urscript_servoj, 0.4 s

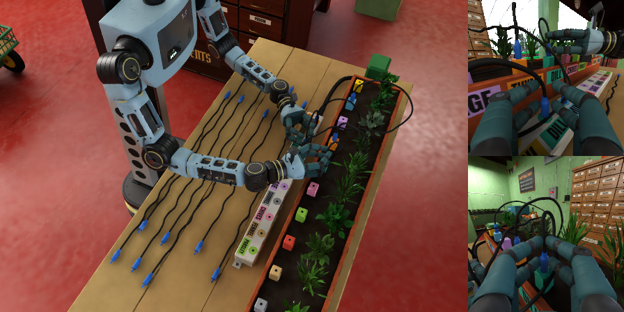R joints 24 13 -10 78 95 -39 15, 664 -110 161, 71 71 0, 71 -71 0, 1, tips 18 -11 132, 19 6 131, -19 9 130, -19 -14 130. L joints 7 9 -23 86 102 -23 -1, 571 1 76, 71 -71 0, -71 -71 0, 16, tips 19 15 131, 19 -17 131, -19 -16 131, -19 16 131. Torso joints 666. Base. Camera 753 -911 1202, -26 53 -81, 90 43 0
servoj([0.4127, 0.2329, -0.1759, 1.3599, 1.6517, -0.6845, 0.2621]) # right
rq_move(253) # right
set_thumb([0.018, -0.011, 0.132]) # right
set_index([0.019, 0.006, 0.131]) # right
set_middle([-0.019, 0.009, 0.130]) # right
set_ring([-0.019, -0.014, 0.130]) # right
servoj([0.1227, 0.1496, -0.3989, 1.5081, 1.7759, -0.4024, -0.0248]) # left
rq_move(218) # left
set_thumb([0.019, 0.015, 0.131]) # left
set_index([0.019, -0.017, 0.131]) # left
set_middle([-0.019, -0.016, 0.131]) # left
set_ring([-0.019, 0.016, 0.131]) # left
set_torso([0.666])
set_base([0.000, 0.000, 0.0000])

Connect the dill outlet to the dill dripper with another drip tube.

servoj([0.4156, 0.2473, -0.1834, 1.3931, 1.6313, -0.6773, 0.3094]) # right
rq_move(255) # right
set_thumb([0.018, 0.019, 0.113]) # right
set_index([0.019, -0.031, 0.102]) # right
set_middle([-0.019, -0.026, 0.104]) # right
set_ring([-0.019, 0.021, 0.107]) # right
servoj([0.1184, 0.1529, -0.4004, 1.5168, 1.7736, -0.4001, -0.0221]) # left
rq_move(247) # left
set_thumb([0.019, 0.008, 0.131]) # left
set_index([0.019, -0.011, 0.131]) # left
set_middle([-0.019, -0.015, 0.131]) # left
set_ring([-0.019, 0.010, 0.131]) # left
set_base([0.000, 0.000, 0.0001])
